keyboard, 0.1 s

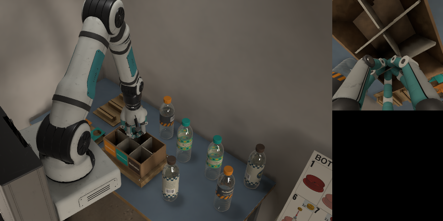R -98 1191 1178, 2 100 0, -75 1 66, 10, tips 0 -13 145, 12 -5 145, 7 11 145, -7 11 145, -12 -5 145. Base. Camera 1294, 2 67 74, 100 -2 0

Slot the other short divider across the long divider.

> r1 thumb 0 -2 1 index 2 -1 0 middle 2 2 1 ring -2 2 1 little -3 -1 1
